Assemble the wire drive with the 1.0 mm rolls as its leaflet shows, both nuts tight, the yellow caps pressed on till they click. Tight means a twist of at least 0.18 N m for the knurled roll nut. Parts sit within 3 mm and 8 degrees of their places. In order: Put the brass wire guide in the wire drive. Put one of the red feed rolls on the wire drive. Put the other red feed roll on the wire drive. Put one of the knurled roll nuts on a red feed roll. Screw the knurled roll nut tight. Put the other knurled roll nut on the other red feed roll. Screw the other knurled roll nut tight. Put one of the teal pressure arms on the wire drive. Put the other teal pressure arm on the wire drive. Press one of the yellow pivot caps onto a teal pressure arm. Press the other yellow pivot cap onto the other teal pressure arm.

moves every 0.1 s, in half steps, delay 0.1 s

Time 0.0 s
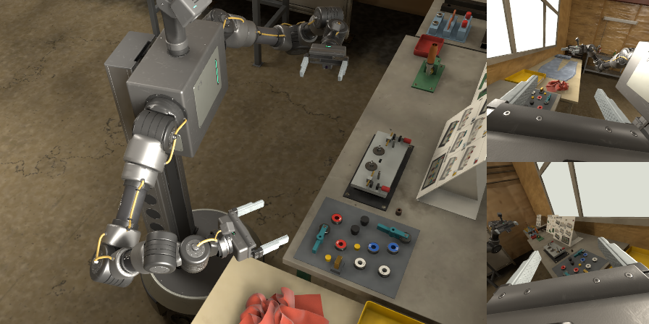C547 R507774453588507547547505412110e401806444 L547768587469507405405507531110e537804689

hold
R500498500
R500494500e500494500 Le497498502
R500486500e500486500 L500502500e494494502
R498478501e500478500 Le491490504
R498474501e500474500 Le488488504
R498468501e500468500 Le485484506
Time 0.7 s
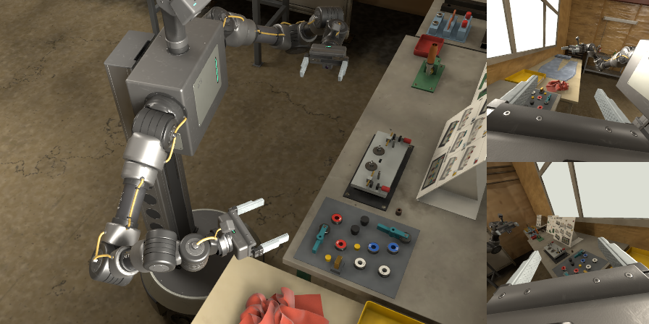C547 R507771453588507548547505412110e401804444 L547768587469507405405507531110e536803690

R500464500e500462500 Le483480507
R500458500e500458500 Le482478506
R501458502e500456500 Le482476506
R501456502e500456500 Le482474506
R500454500e500456500 Le482472506
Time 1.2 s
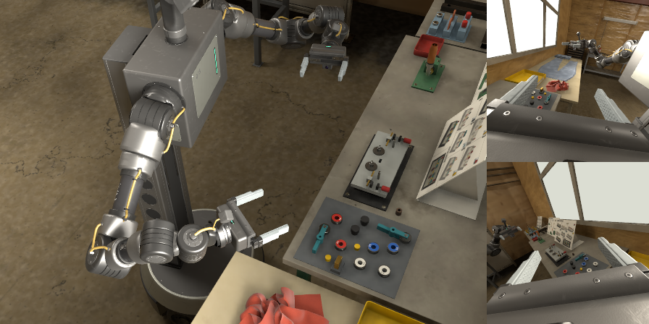C547 R507762453588507548547505412110e401794444 L547768587469507405405507531110e532799691

R500454500e500456500 Le482472506
R500458500e500456500 Le482472506
R500462500e498460501 Le484474505
R500464500e500464500 Le488476504
R500468500e500470500 L500498500e490480503
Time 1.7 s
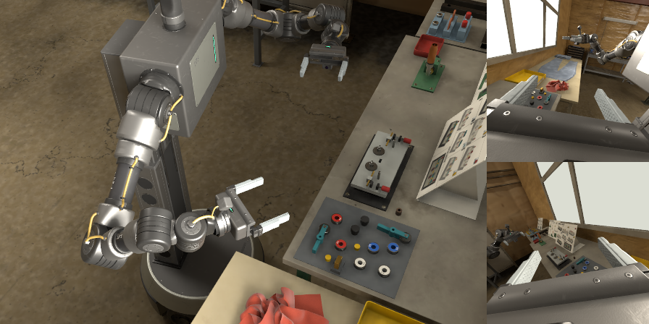C547 R507750453588507548547505412110e401781444 L547769587469507405405507531110e527791693

R500474500e500476500 Le491482502
R500482500e500482500
R498490501e500490500
R498494501
hold
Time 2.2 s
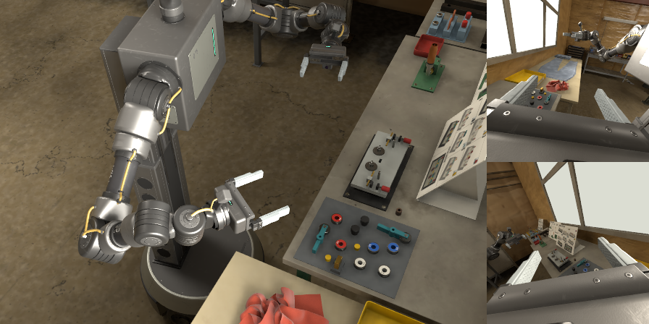C547 R507745454588507548547505412110e401778444 L547768587469507405405507531110e526788693

hold
B500500499
B500500492
B500500481
R499500498 B500500469
L498498497 B500500458
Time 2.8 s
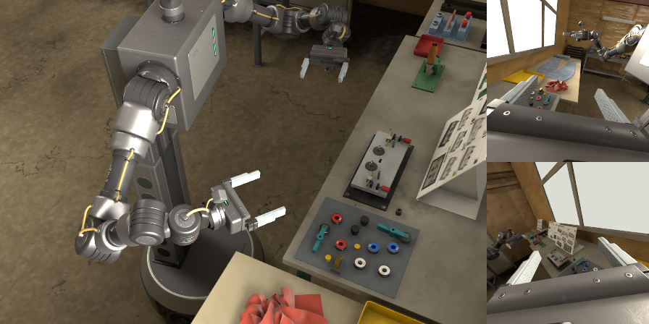C547 R502745451589507544544505410110e393777445 L547768583466507406406507535110e531788688

R496500495 B500500447
R496500498 B500500439
L499500498 B500500433
R498500501 B500500428
B500500422
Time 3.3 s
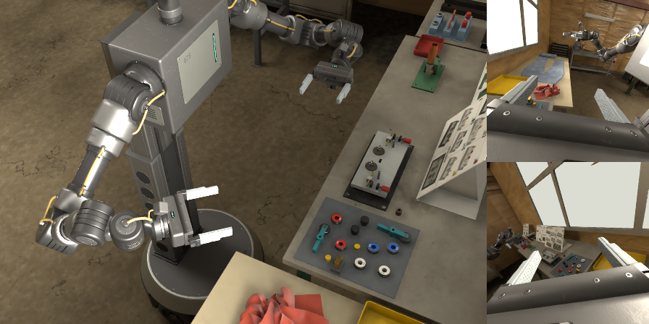C547 R475745439596507527527505404110e369777454 L544768560449507414415507551110e546788669

R497500500 B500500422
B500500421
B500500423
B500500427
R501498502 B500500433
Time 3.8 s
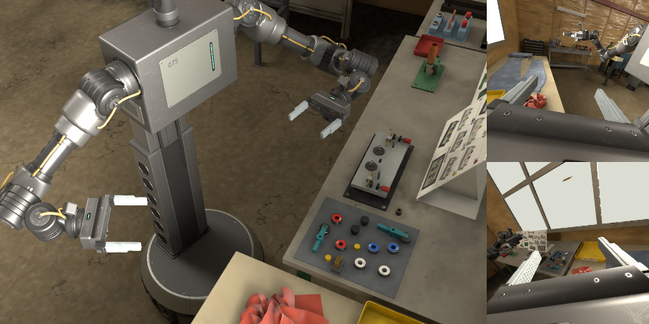C547 R424745432600507495495505400110e326777482 L528768525425507435435507576110e566788624

B500500440
B500500449
B500500459
R503500500 B500500470
B500500482
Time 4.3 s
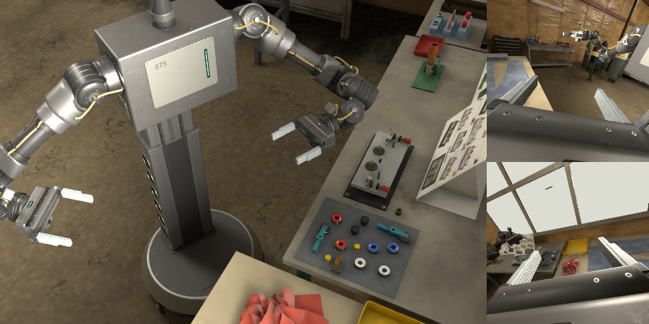C547 R394745436597507476476505403110e308777502 L514768507413507451451507587110e570788599

R504498499 L502500503 B500500493
R506498501
hold
hold
hold
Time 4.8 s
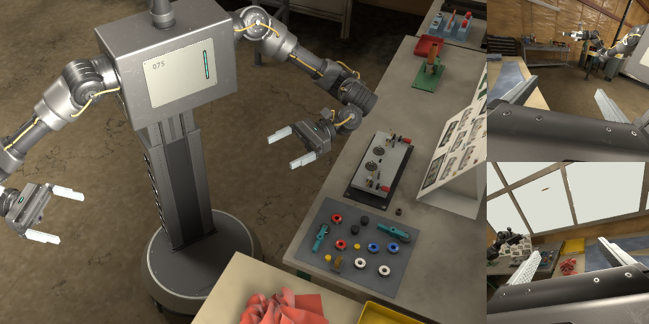C547 R391745437596507474473505404110e307777503 L512768506412507453453507588110e570788597

L500502497503500498460
L510518490520494493460
L522536479539488489460
L531550472554482485460
L535556467560476481472
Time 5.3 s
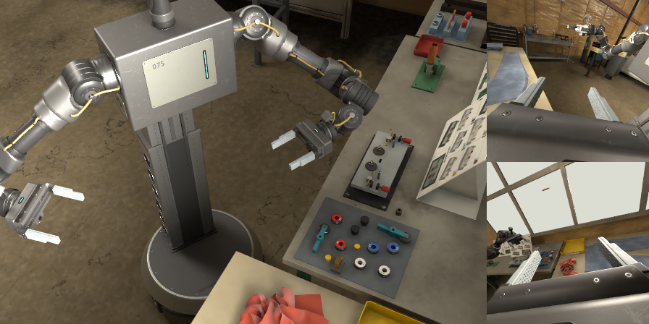C547 R391745437596507474474505404110e307777503 L514772504415517451450498586076e571785596

L537560466562468479500e528442464
L540560466559464479500e528434467
L541558468555460480500e529426469
L542556469552454479500e526422464
L543558468547450480500e516432458
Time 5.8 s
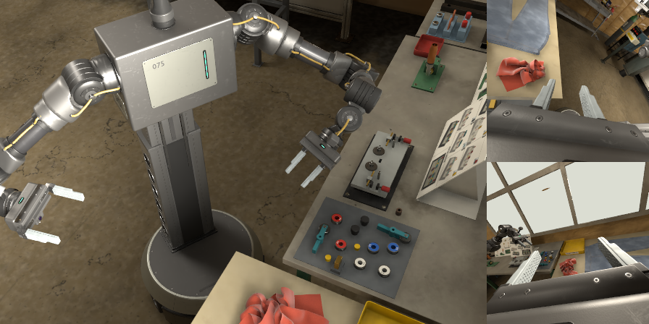C547 R391745437596507474474505404110e307777503 L524788495437558449424467556048e579767585

L543556468545446480500e506440448
L543556468539444479500e500448446
L543554468533440478500e494444438
L543554468529436479500e490442436
L543552468523436478500e483436426
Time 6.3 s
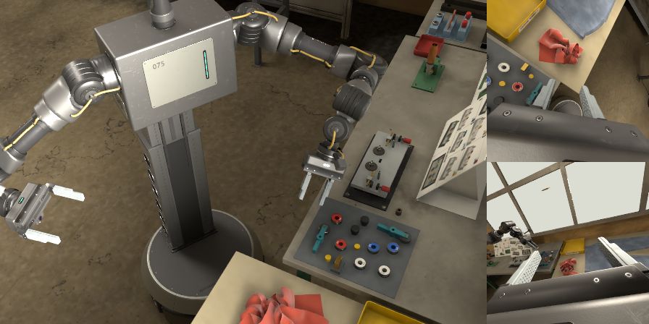C547 R391745437596507474474505404110e307777503 L535802486474584452404471502048e579753572

L545552470519434476500e474440420
L545550470513434473500e460446412
L543552468505434474500e449460411
L545558470500434473500e441474409
L543564471494434472500e430492408
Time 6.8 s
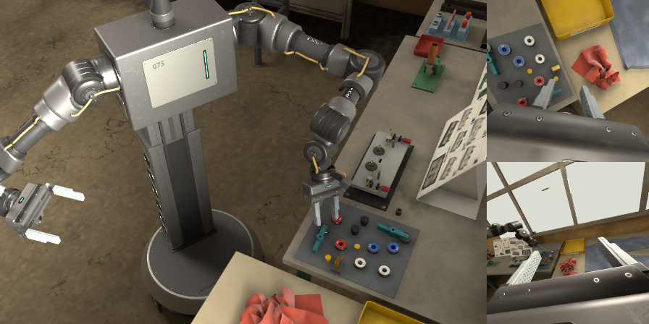C547 R391745437596507474474505404110e307777503 L546814479513590459413490451048e573742556

L541572472490436470500e418518409
L537584473487442472500e415550421
L529594476485452476500
L518588487488470484500
L506574495493486490500
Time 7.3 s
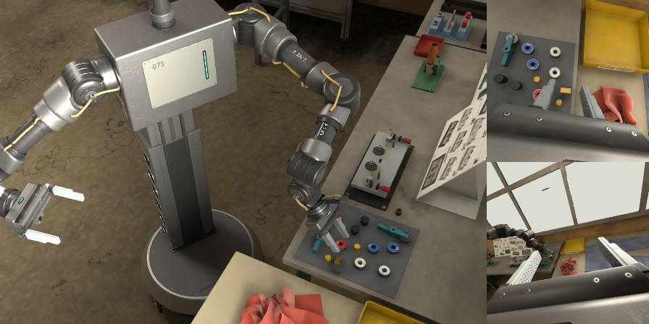C547 R391745437596507474474505404110e307777503 L557835472554578470451500413048e552752535

L500544500498494497500
hold
hold
L497502502
hold
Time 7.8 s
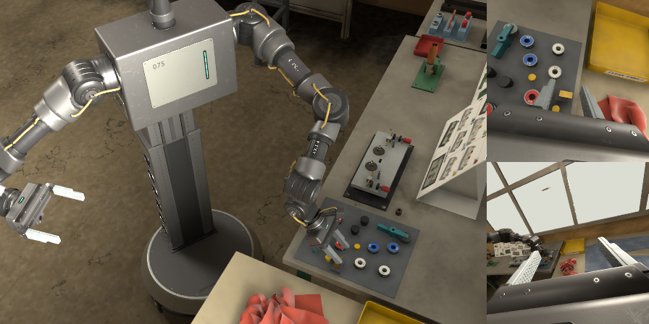C547 R391745437596507474474505404110e307777503 L557842471558576471455500411048e549756534

L500510500
L498524497
L496536495
L496538498
L497536500
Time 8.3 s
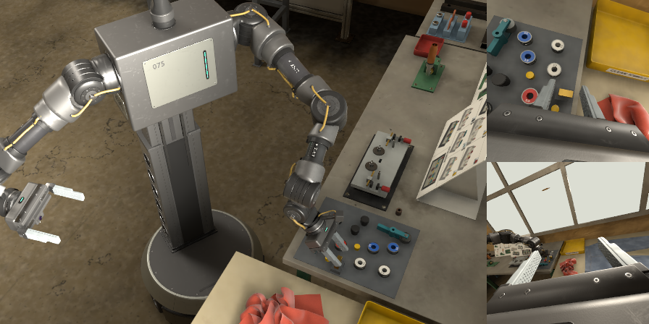C547 R391745437596507474474505404110e307777503 L557846471557576471455500411048e547759534

L500532500
L501522502
L500510500
hold
hold
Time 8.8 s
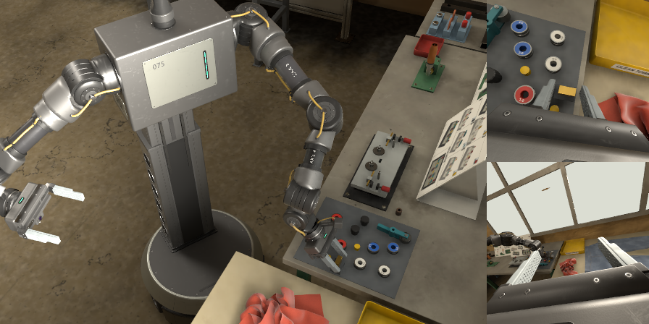C547 R391745437596507474474505404110e307777503 L557853471557576471454500411048e545763534

L500500500500500500460
L501500502500500500460
L501500502500500500460
L500500500500500500460
hold
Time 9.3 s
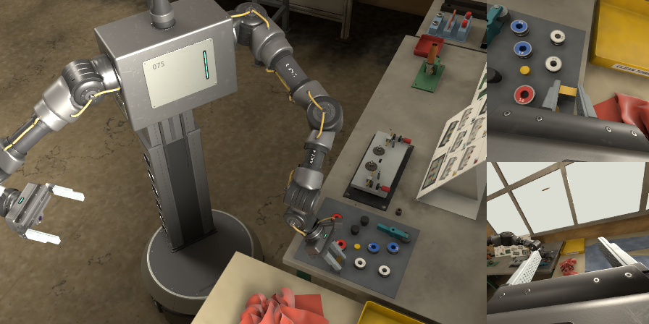C547 R391745437596507474474505404110e307777503 L557853471557576471454500411029e545763534

hold
hold
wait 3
L499474498
L500446503
R498500501 L508416514
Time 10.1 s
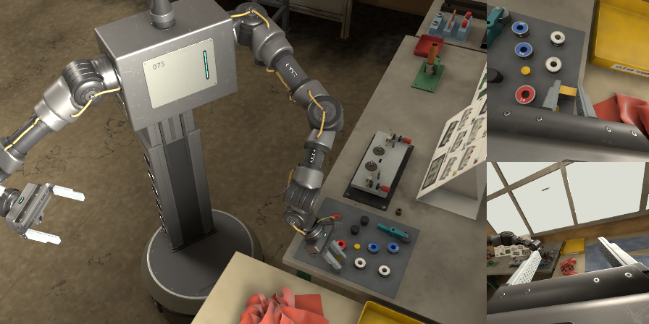C547 R391745437596507474474505404110e307777503 L557850471557576471454500411029e546762534

L519406536e551438519
R500498503 L533410562e560422528
L544424587e561404532
R503500500 L554444607e568404545
L558462616e568430562
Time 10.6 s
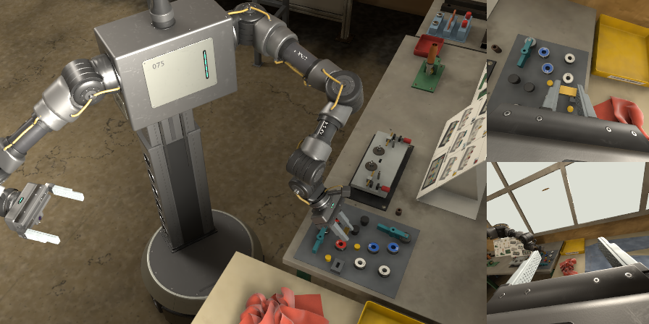C547 R391745437596507474474505404110e307777503 L563830484557576469454499411029e558745539

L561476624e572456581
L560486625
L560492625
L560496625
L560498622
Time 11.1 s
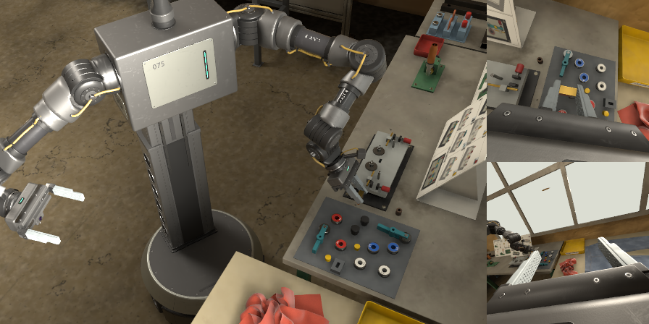C547 R391745437596507474474505404110e307777503 L579825517557576470454500411029e579735566

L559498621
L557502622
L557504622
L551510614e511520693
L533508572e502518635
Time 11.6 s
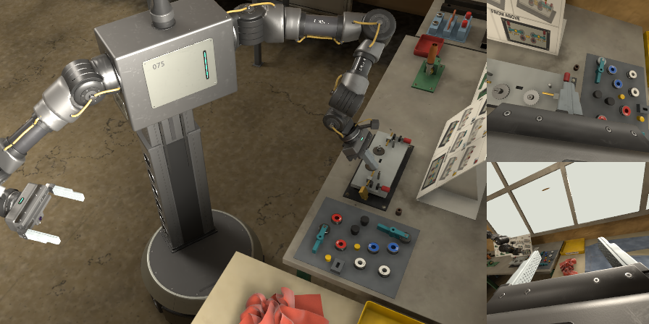C547 R391745437596507474474505404110e307777503 L593826547558576471455500411000e588736608

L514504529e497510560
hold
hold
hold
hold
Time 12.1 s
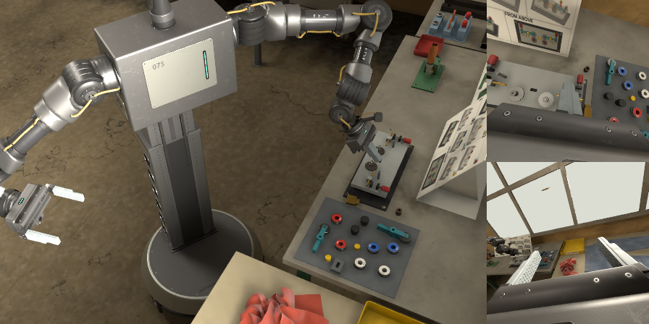C547 R391745436596507474474505404110e307777503 L595827550558576471454500411000e588738615

hold
L495502496515518494537
L487502489532536486500
L481504484545552480500
L479504485549558479500
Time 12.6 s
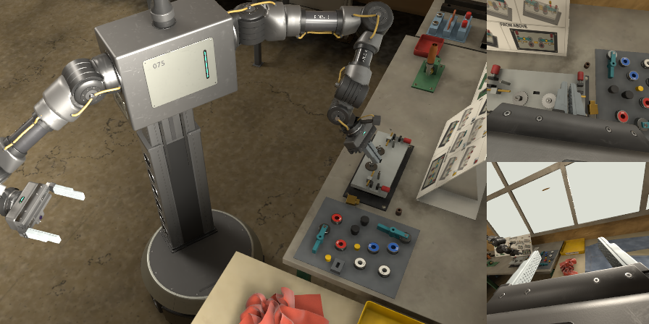C547 R391745437596507474474505404110e307777503 L593827549557577472441515420012e588737612

L481504487552560479500
L482504489552560479500e495506439
L481504487552562479500
L479506485553562481500e489496431
L479504485553562481500e488488427
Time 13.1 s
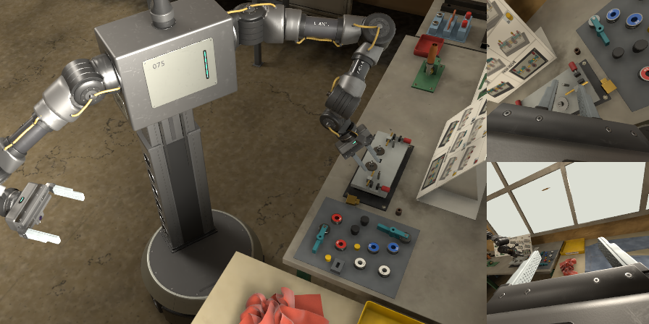C547 R391745437596507474474505404110e307777503 L588828546558578476418555482037e587737594

L479504485553562481500e487490428
L479504485551562482500e484492435
L481504487553562484500e482494439
L481504487553562484500e481496440
L481504487553562484500e481492437
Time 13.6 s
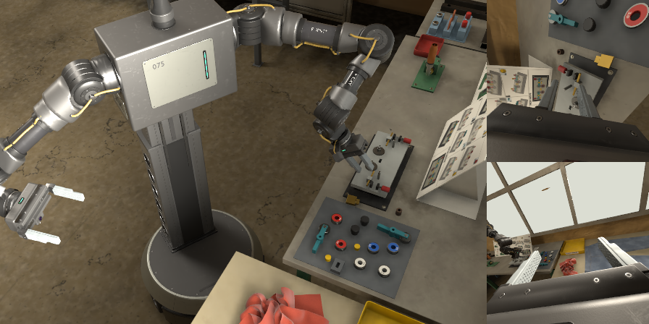C547 R391745437596507474474505404110e307778503 L582829542558579481437559551037e584736577

L479506485554564485500e479488438
L479510485555564487500
L479514485553562488500
L481516487552562489500
L481520487552562489500
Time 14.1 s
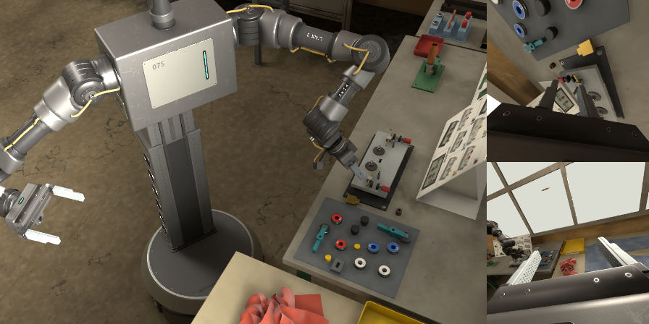C547 R391745437596507474474505404110e307778503 L578832539558580485479532592037e579735566

L481528487552564489500
L479542485552564489500
L481556487550560490500
L486564491538544494500e474542467
L492560496520524497500e480538480
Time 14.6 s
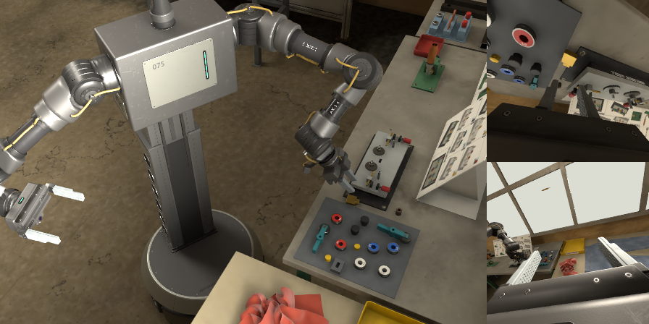C547 R391745437596507474474505404110e307777503 L573843535559580490534486593037e571743554

L497540500507510500500
hold
hold
hold
L499500498500500500500
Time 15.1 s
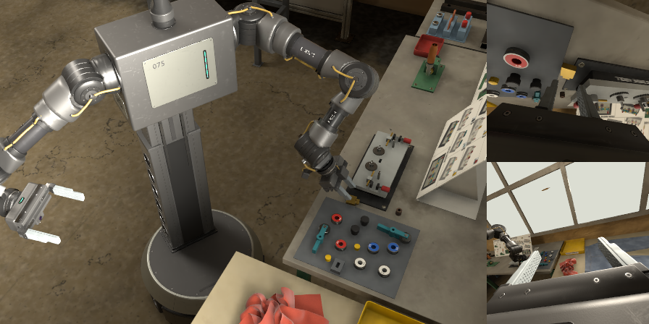C547 R391745437596507474474505404110e307777503 L572849535558581490538483591037e570746553

hold
L500500500
L501510502503500498500
L503530498507498492500
L503542498508498491500
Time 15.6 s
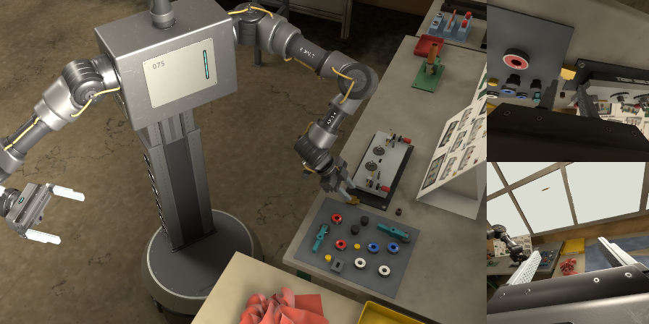C547 R391745437596507474474505404110e307777503 L573851535560580492538480591037e568749551

L503542500
L504530505
hold
hold
hold
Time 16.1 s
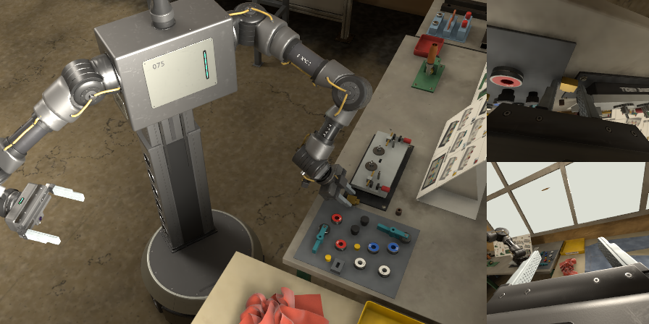C547 R391745437596507474474505404110e307777503 L573857535562578494537477590037e566754550

L499500498500500500463
L499500498
hold
hold
hold
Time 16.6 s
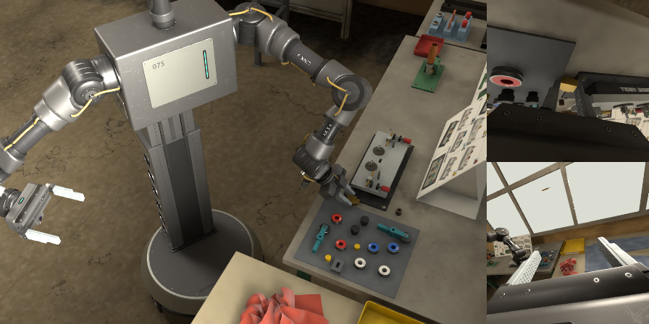C547 R391745437596507474474505404110e307777503 L573857535562578495536477590029e566754550

hold
L498472501
L500444503497498500500
L506414508484486499500
L513404515472470499500e516422501
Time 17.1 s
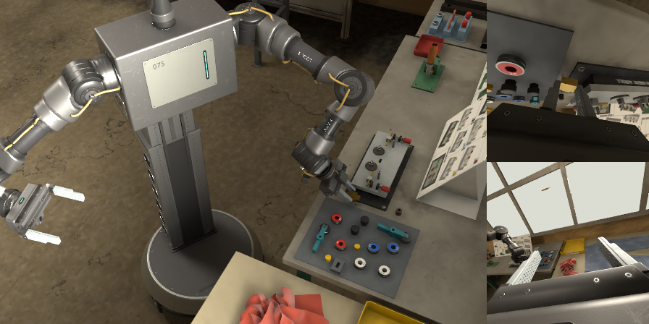C547 R391745437596507474474505404110e307777503 L573848536562578493534481592029e568748550

L519412523457456502500e518422511
L524432529447446502500e514430505
L526454533441440504500e515454517
L528466531439440505500
L526478533439440505500
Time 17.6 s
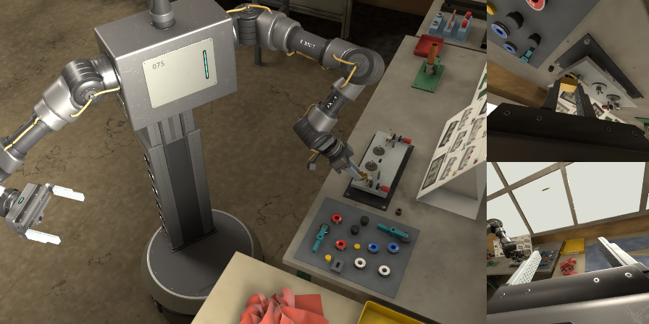C547 R391745437596507474474505404110e307777503 L578833542564576488495520598029e571734553

L526484533438442506500
L525490534437444509500
L525492534437444509500
L525494534438444511500
L525496531437444512500
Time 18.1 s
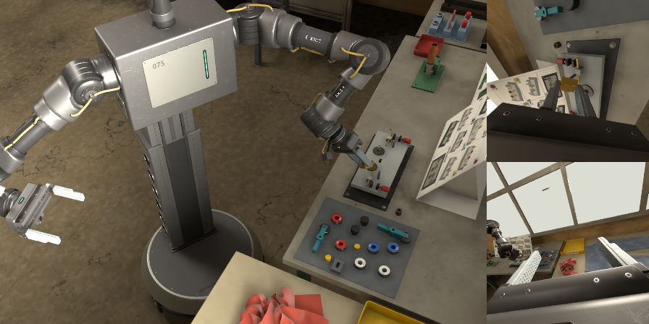C547 R391745437596507474474505404110e307777503 L584829550567572480450563560029e578734564

L525496531435444513500
L525496531436446515500
L524498532435448516500
L524498532437450516500e534510644
L516500525454464512500e526510637
